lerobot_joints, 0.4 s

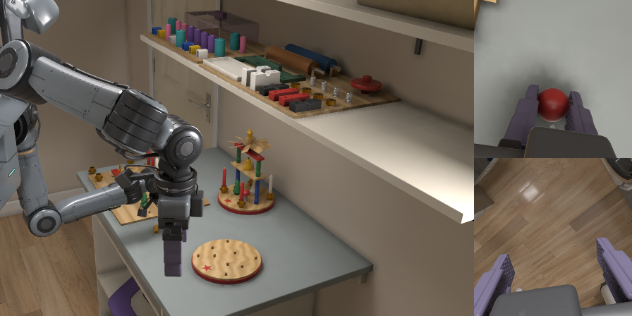R joints 141 -7 133 76 74 57 -147, 540 -374 503, 0 0 -100, 0 -100 0, 94. L joints 1 0 32 100 1 -76 -2, 455 506 34, 37 23 -90, 53 -85 0, 33. Torso joints 608. Base. Camera 617 -1176 1043, 3 91 -41, 100 -1 4
{"right_j1.pos": 141.4, "right_j2.pos": -7.2, "right_j3.pos": 132.6, "right_j4.pos": 76.2, "right_j5.pos": 73.6, "right_j6.pos": 56.8, "right_j7.pos": -147.3, "right_grip.pos": 100, "left_j1.pos": 1.4, "left_j2.pos": 0.5, "left_j3.pos": 32.1, "left_j4.pos": 99.8, "left_j5.pos": 1.3, "left_j6.pos": -75.6, "left_j7.pos": -1.6, "left_grip.pos": 35, "t1.pos": 607.7, "forward.pos": 0.0, "left.pos": 0.0, "turn_left.pos": 0.0}

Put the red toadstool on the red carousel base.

{"right_j1.pos": 141.4, "right_j2.pos": -7.2, "right_j3.pos": 132.6, "right_j4.pos": 76.2, "right_j5.pos": 73.6, "right_j6.pos": 56.8, "right_j7.pos": -147.3, "right_grip.pos": 100, "left_j1.pos": 3.0, "left_j2.pos": 1.3, "left_j3.pos": 28.9, "left_j4.pos": 104.4, "left_j5.pos": 1.8, "left_j6.pos": -81.6, "left_j7.pos": -0.8, "left_grip.pos": 31, "t1.pos": 607.7, "forward.pos": 0.3, "left.pos": -0.1, "turn_left.pos": 0.0}
